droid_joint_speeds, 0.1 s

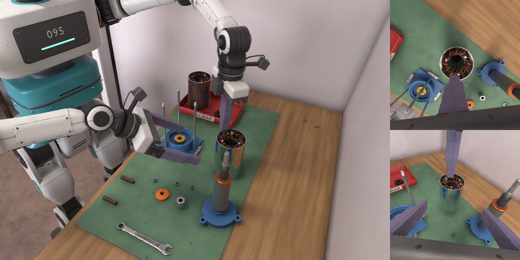R joints 85 28 -95 99 -116 30 24, 550 90 195, 41 71 -57, 86 -50 0, 125. L joints 113 22 -126 61 -58 79 89, 590 211 208, -1 0 -100, 86 -51 -1, 0. Torso joints 385. Base. Camera 925 -343 737, -47 59 -65, 77 64 2

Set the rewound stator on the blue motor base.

[-0.28, -0.62, -0.09, -0.69, -0.30, -0.18, 0.11, 0.02, -0.30, -0.14, 0.00, -0.54, 0.00, -0.01, -0.32, 1.00, 0.012, 0.000, 0.000, 0.00]
